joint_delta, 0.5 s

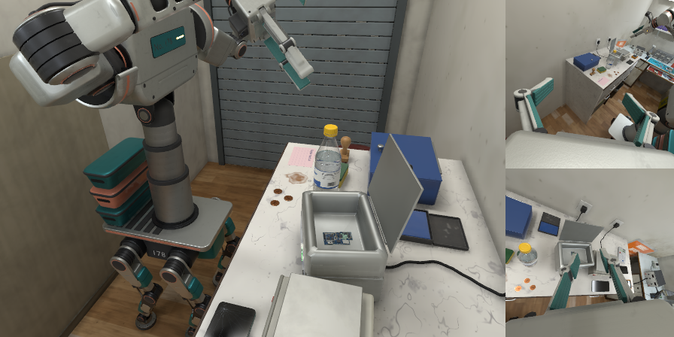R joints 121 54 -91 113 -156 122 -17, 608 -388 1297, 68 -35 -65, 19 -77 61, 48. L joints 16 63 49 106 -105 127 -66, 394 489 1318, 56 -73 -39, -79 -61 1, 144. Torso joints 332. Camera 718 -1023 1481, -27 82 -51, 96 29 -3

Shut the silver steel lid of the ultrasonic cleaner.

R521238288168584364505500 L500499499500500500499500
